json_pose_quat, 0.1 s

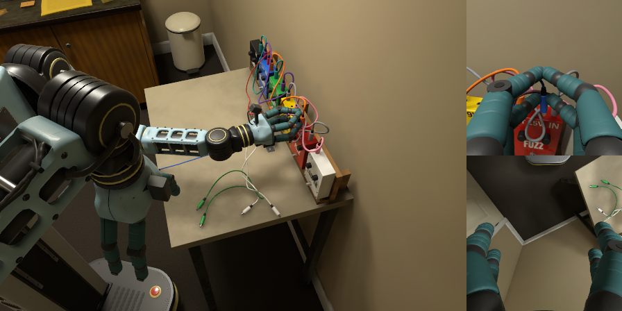R 410 -31 445, 0 0 -100, 0 100 0, 112, tips 19 -66 131, 19 66 131, -19 66 131, -19 -66 131. L 588 454 210, 84 55 5, 54 -84 9, 0, tips 19 4 131, 19 -6 132, -19 -11 131, -19 10 131. Base. Camera 601 -224 888, -17 60 -78, 97 23 -4
{"right": {"position": [0.410, -0.031, 0.445], "rotation": [0.000, 0.000, -1.000, 0.000], "gripper": 0.112, "thumb": [0.019, -0.066, 0.131], "index": [0.019, 0.066, 0.131], "middle": [-0.019, 0.066, 0.131], "ring": [-0.019, -0.066, 0.131]}, "left": {"position": [0.588, 0.454, 0.210], "rotation": [0.175, -0.653, -0.227, -0.701], "gripper": 0.000, "thumb": [0.019, 0.004, 0.131], "index": [0.019, -0.006, 0.132], "middle": [-0.019, -0.011, 0.131], "ring": [-0.019, 0.010, 0.131]}, "base": [0.000, 0.000, 0.000]}

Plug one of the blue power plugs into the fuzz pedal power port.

{"right": {"position": [0.411, -0.031, 0.445]}, "left": {"position": [0.615, 0.478, 0.201], "rotation": [0.180, -0.654, -0.172, -0.715], "thumb": [0.019, -0.013, 0.123], "index": [0.019, 0.020, 0.117], "middle": [-0.019, 0.012, 0.119], "ring": [-0.019, -0.013, 0.119]}}
